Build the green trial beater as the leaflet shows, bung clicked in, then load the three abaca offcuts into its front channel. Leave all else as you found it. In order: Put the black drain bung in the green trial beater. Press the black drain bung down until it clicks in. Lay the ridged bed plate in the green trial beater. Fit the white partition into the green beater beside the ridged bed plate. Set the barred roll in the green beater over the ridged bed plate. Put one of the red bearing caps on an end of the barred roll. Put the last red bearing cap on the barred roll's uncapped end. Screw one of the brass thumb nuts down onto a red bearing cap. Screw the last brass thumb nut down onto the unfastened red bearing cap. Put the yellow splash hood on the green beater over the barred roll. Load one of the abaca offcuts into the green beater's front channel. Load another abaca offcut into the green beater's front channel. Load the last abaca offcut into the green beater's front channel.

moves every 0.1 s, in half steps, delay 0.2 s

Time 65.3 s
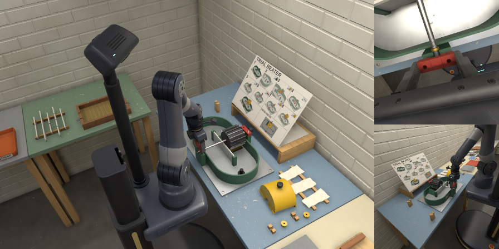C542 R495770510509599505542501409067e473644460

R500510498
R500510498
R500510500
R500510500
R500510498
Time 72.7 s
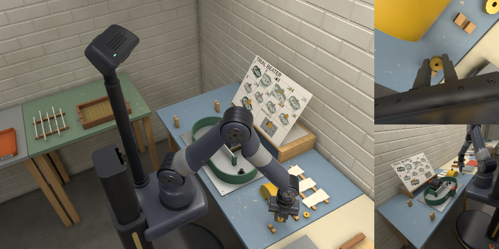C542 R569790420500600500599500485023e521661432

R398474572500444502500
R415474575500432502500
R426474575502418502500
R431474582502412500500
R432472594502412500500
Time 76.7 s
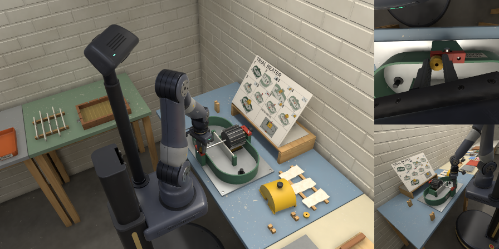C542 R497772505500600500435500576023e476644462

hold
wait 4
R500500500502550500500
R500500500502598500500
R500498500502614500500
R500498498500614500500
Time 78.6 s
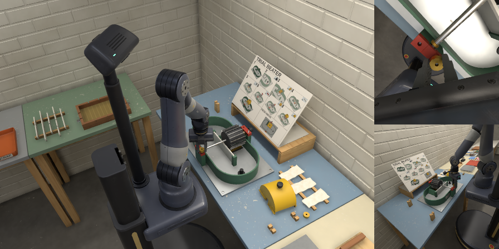C542 R497773505500600501597500476023e476644462

R498498496500616500500
R498498496500614500500
R498498498500614500500
R498498498500614500500
R498498498500616500500
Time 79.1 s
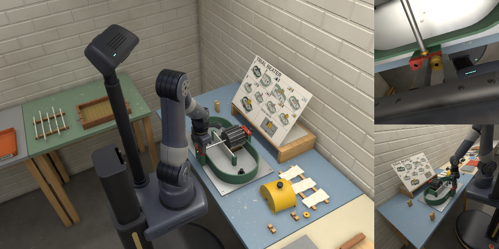C542 R497773505500600501524501403023e476644462

R498498498500616500500
R498498498500616500500
R498498498500614500500
R498498498500616500500
R498498500502616500500
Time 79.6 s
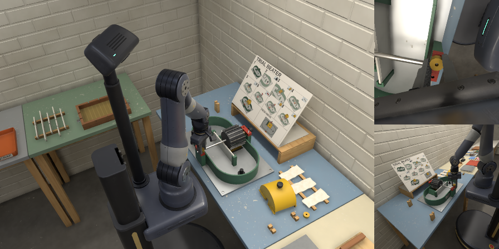C542 R497773505500600500426500433023e476644462

R498498500502616500500
R498498500500600500510
R498498500500518500508
R500498500502430500500
R500498498500390500500
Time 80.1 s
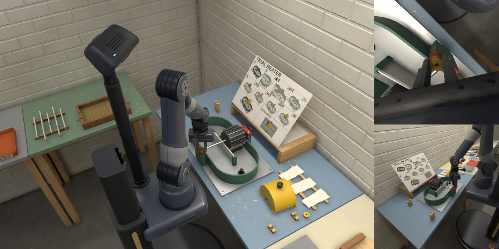C542 R497773505500600500400500505031e476644462

R500498498500382500500
R500500500500382500500
R502500498500382500500
R502500498500382500500
R500500498500382500500
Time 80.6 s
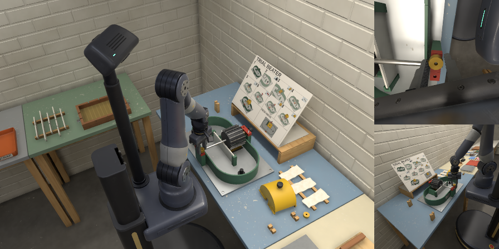C542 R497772505500600501449501414031e476644462

R500500500500380500500
R500498500500382500500
R500498498500382500500
R500500498500382500500
R502500498500382500500
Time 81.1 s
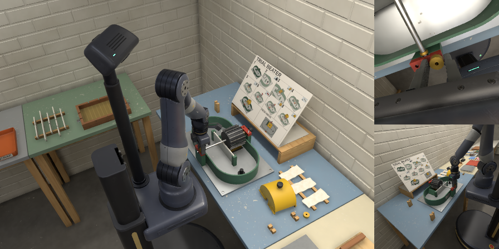C542 R497772505500600501554501416031e476644462

R502500500500382500500
R500498498500382500500
R500498498500382500500
R500500498500382500500
R500500500500380500500
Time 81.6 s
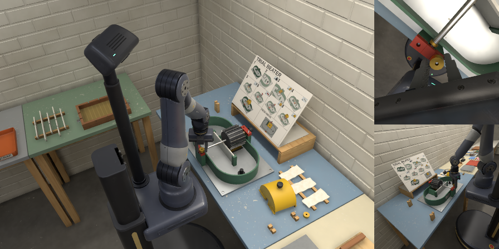C542 R497772505500600501599500511031e476644462

R500500500500382498500
R500500498500382498500
R500500498500382500500
R502498498500384500500
R502498498500382500500
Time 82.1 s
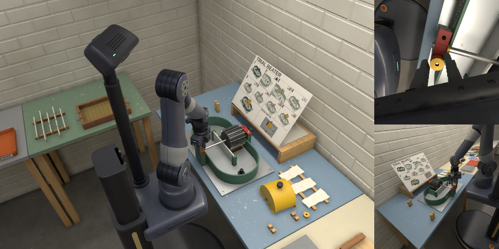C542 R497773505500600500533500594031e476644462

R500500498500382500500
R500500500500382500500
R500500498500390500500
R500498498500432500500
hold
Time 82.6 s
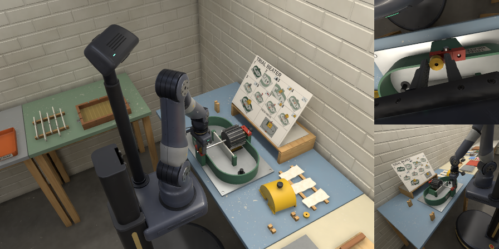C542 R497773505500600500432500573031e476644462

hold
R502500498500500500500
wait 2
R500500500500550500469
R500500500500600500500
R500500498502616500500
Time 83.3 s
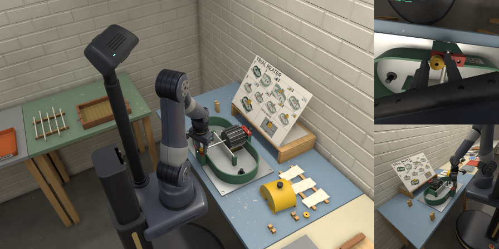C542 R497772505500600500427500569031e476644462

R500498498502618500500
R500498498500618500500
R500498498500616500500
R500498498500616500500
R500498498502618500500
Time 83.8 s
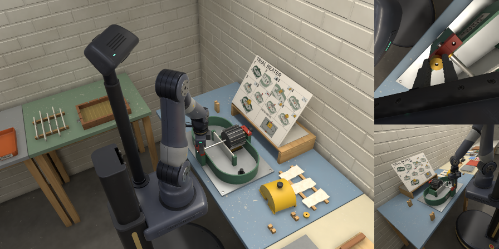C542 R497773505500600500528500596023e476644462

R500498498502620500500
R500498498500620500500
R500498498500618500500
R500498498502618500500
R500498498502616500500
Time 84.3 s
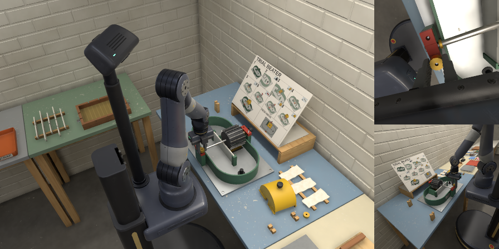C542 R497773505500600500599500517023e476644462

R500498498500618500500
R498498498500620500500
R498498498500618500500
R498498498500618500500
R498498498500618500500
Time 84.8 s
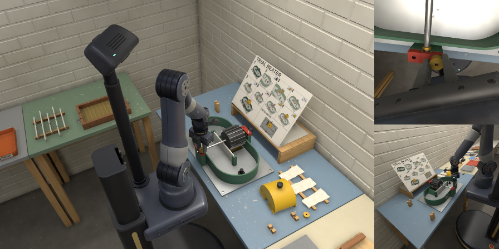C542 R497773505500600500559500419023e476644462

R498498498500620500500
R498498498500618500500
R498498498500616500500
R498498498500620500500
R498498498500618500500
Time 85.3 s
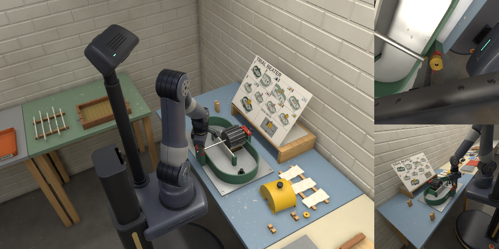C542 R497773505500600500454500411023e476644462

R498498498500618500500
R498498498500618500500
R498498498500602500510
R498498498500520500508
R500498500500430500500
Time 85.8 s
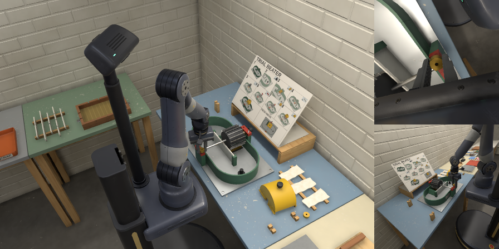C542 R497773505500600501400500501023e476644462

R502498500500390500500
R502498498500380500500
R500500498500380500500
R500500498500380500500
R500500500500384500500
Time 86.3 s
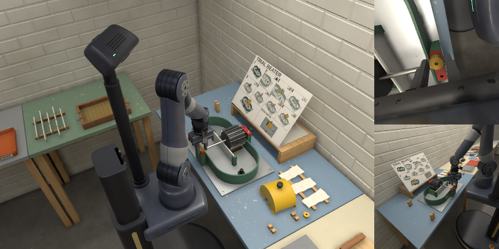C542 R497772505500600500424500435031e476644462

R500498498500382500500
R500498498500382500500
R500500498500382500500
R500500500500382500500
R502500500500384500500
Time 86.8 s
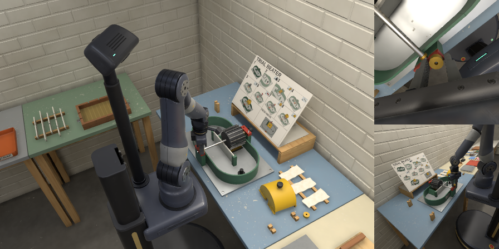C542 R497772505500600500525500403031e476644462

R502500498500382500500
R500500498500382500500
R500498498500384500500
R500498498500382500500
R500500498500382500500
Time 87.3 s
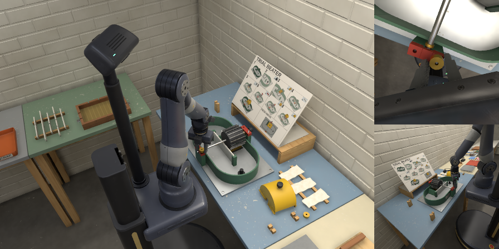C542 R497773505500600501598500479031e476644462

R500500500500380500500
R502500500500382500500
R502498498500382500500
R500498498500382500500
R500500498500382500500
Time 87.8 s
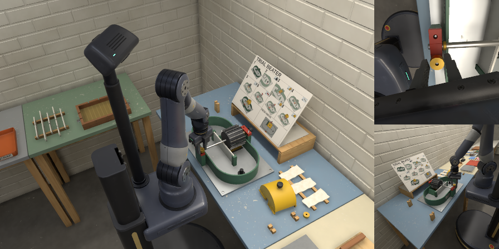C542 R497773505500600501562500578031e476644462

R500500498500382500500
R500500498502382500500
R500498500502382500500
R500498500500390498500
R500500498500430498500
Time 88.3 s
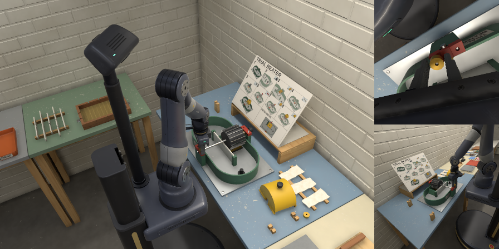C542 R497773505499600501458499591031e476644462

R500500498500476500500
hold
hold
R502500498500552500469
R502500498500600500500
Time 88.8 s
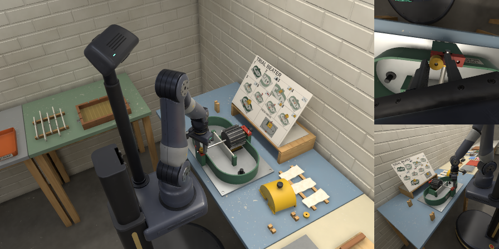C542 R497772505500600500424500565031e476644462

R500500498500618500500
R500500498500618500500
R500500498500618500500
R500498498500618500500
R500498498502620500500
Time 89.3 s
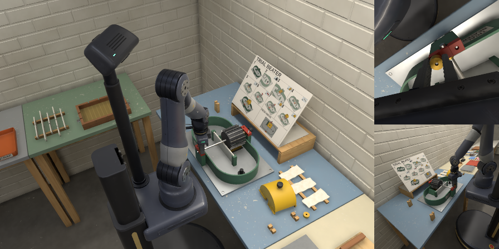C542 R497773505500600500505500600023e476644462

R500498498502620500500
R500498498500620500500
R500498498500618500500
R500498498500616500500
R500498498500618500500
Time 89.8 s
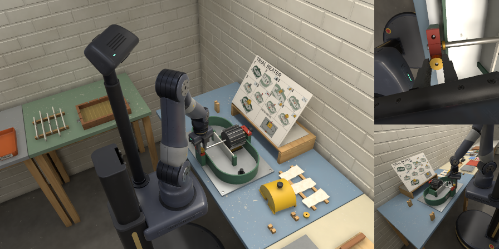C542 R497773505500600500592500539023e476644462

R500498498500618500500
R500498498500618500500
R498498498500618500500
R498498498500620500500
R498498498500616500500
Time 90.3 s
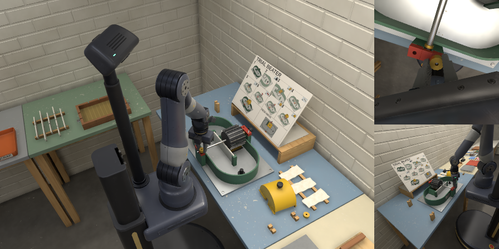C542 R497773505500600500575501434023e476644462

R498498498500618500500
R498498498500618500500
R498498498500618500500
R498498498500618500500
R498498498500618500500
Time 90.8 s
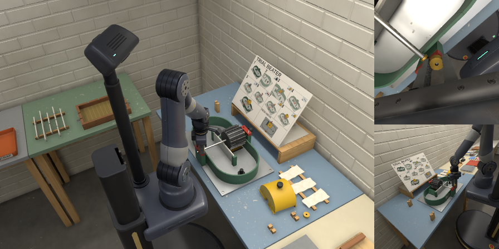C542 R497773505500600501474500403023e476644462

R498498498500618500500
R498498498500616500500
R498498500500618500500
R498498500500600500510
R498498500500520500508
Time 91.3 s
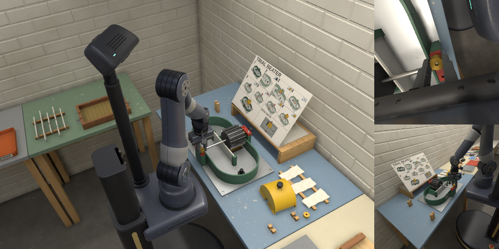C542 R497773505500600501402500480023e476644462

R500498500500432500500
R502498498500390500500
R500498498500384500500
R500500498500384500500
R500500498500382500500
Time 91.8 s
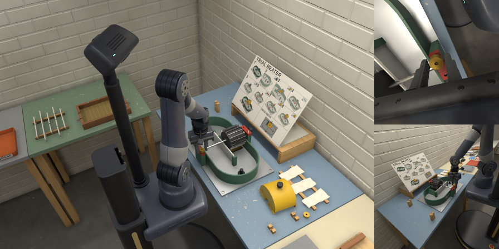C542 R497772505500600501411500454031e476644462

R500500498500384500500
R500500500500382500500
R502500500500384500500
R502498498500382500500
R500498498500380500500
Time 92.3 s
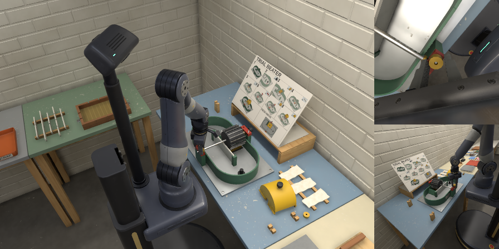C542 R497773505500600501501501400031e476644462

R500500498500382500500
R500500500500382500500
R500500498500382500500
R500498498500382500500
R500498498500382500500
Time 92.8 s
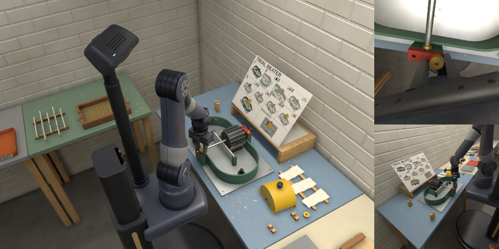C542 R497772505500600501590501456031e476644462

R502500500500384500500
R502500500500382500500
R500500498500382500500
R500498498500390500500
R500498498500432500500
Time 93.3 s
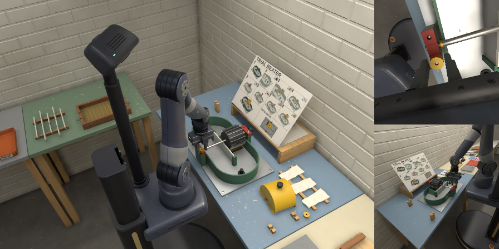C542 R497772505499600500579500562031e476644462

hold
hold
R500500498502500500500
hold
hold
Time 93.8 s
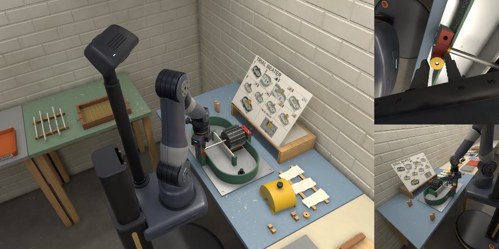C542 R497772505499600500547500588031e476644462

R502500500500546500469
R502500500500590500500
R500500500500606500500
R500500498500608500500
R500498498500608500500
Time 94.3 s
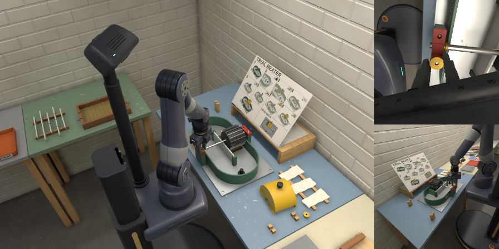C542 R497773505500600501580500561024e476644462

R500498498500608500500
R500498498500606500500
R500498498500608502500
R498498498500608502500
R498498498500608502500
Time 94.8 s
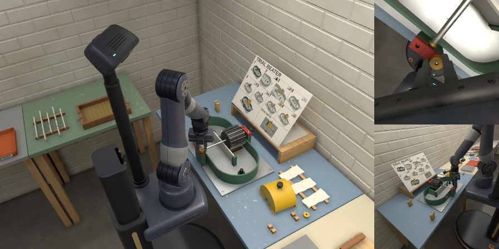C542 R497773505500600501594500465023e476644462

R498498498500608502500
R498498498500606502500
R498498498500608502500
R498498498502606502500
R498498498502608500500
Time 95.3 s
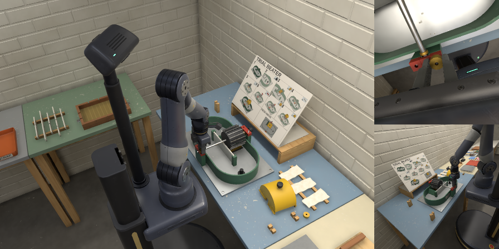C542 R497773505500600500519500402023e476644462

R498498498500606500500
R500500498500472500500
hold
hold
hold
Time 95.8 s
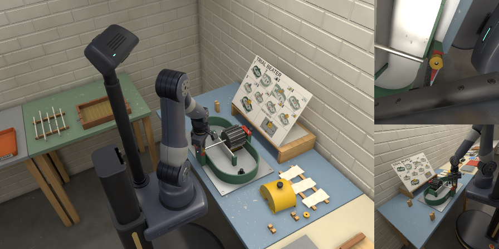C542 R497773505500600501476501403023e476644462

hold
R500500498500498500510
R500500498500498500508
hold
hold
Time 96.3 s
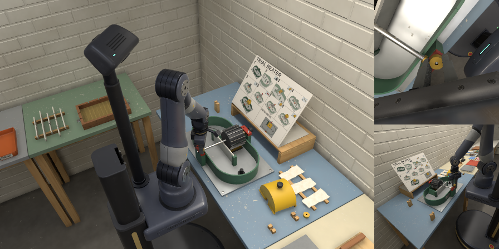C542 R497773505500600501483501402031e476644462

R502490498
R504468498
R517452487500498500500
R554460459500488500500
R586476437500480500517
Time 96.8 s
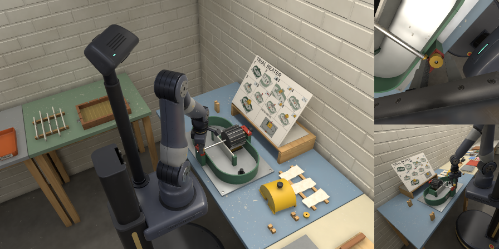C542 R498768504500600501484501401031e473643456

R600490426500476500500
R603496421498474500500
R605498421498474500500
R605498421498476500500
R603498421498476500500
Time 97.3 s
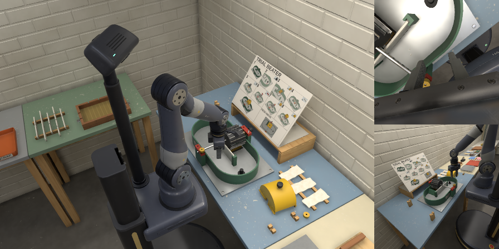C542 R522763487499600501503501400048e477643452

R603498421498476498500
R607498419498474498500
R605500421498472498500
R605504423500470498500
R605508421500470500500
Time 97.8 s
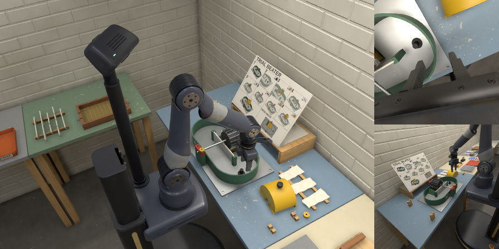C542 R550762466499600501526501404048e493646451

R605512421498472500500
R603518421498476498500
R603524421498478498500
R603532423500480498500
R598542430500478500500
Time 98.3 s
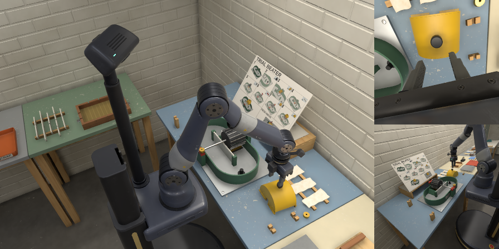C542 R578765445499600500550501413048e515656444

R588556434498478500500
R565576450498484498500
R542586469500490498500
R521574487
R508554496
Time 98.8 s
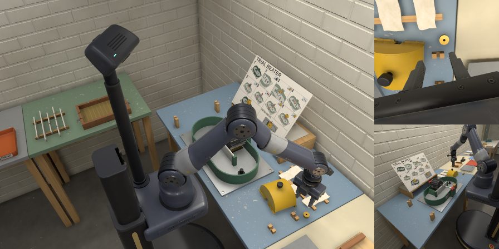C542 R601780428499600500564501423048e535673437

R500526498
R498506500
hold
hold
hold
